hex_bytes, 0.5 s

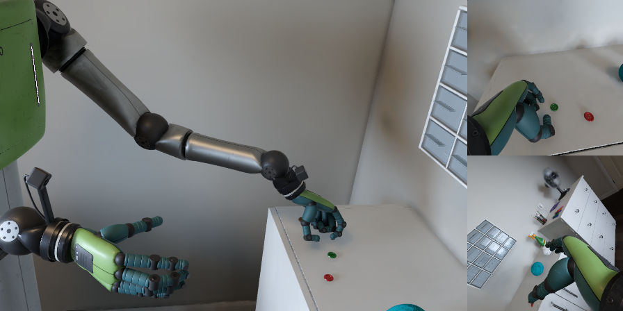R -70 431 546, 90 7 44, 44 3 -90, 96, tips 15 -12 123, 21 106 124, 4 106 125, -13 107 122, -28 104 102. L 267 650 863, 16 85 -51, -95 -1 -32, 16, tips 17 -25 106, 17 -69 107, 6 -43 75, -10 -40 66, -22 -39 59. Camera 674, 3 45 89, 100 -7 0

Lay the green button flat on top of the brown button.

8008008008008008000008008008008008008008008008008008008008008008008807908F0800800800D48800800800800800800800800800800800800800800800
